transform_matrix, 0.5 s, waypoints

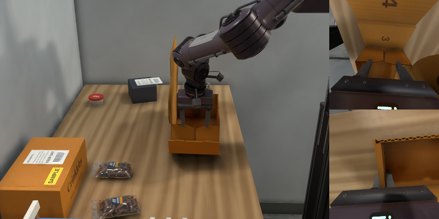R 369 -224 817, 1 0 -100, 4 100 0, 9. L 380 35 891, -1 -21 -98, 100 -5 0, 69. Base. Camera 407 1243 1501, 6 -90 -42, -100 -5 -2
right matrix: -0.999 0.045 0.008 0.369 0.045 0.999 -0.005 -0.224 -0.008 -0.005 -1.000 0.817; gripper: 0.009
left matrix: 0.051 0.999 -0.012 0.380 0.975 -0.052 -0.215 0.035 -0.215 -0.001 -0.977 0.891; gripper: 0.069
base: 0.000 0.000 0.000

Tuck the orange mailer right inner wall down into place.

right matrix: -0.999 0.046 0.000 0.368 0.046 0.999 -0.004 -0.224 0.000 -0.004 -1.000 0.806; gripper: 0.008
left matrix: 0.048 0.999 -0.026 0.379 0.978 -0.052 -0.204 0.036 -0.205 -0.016 -0.979 0.908; gripper: 0.070
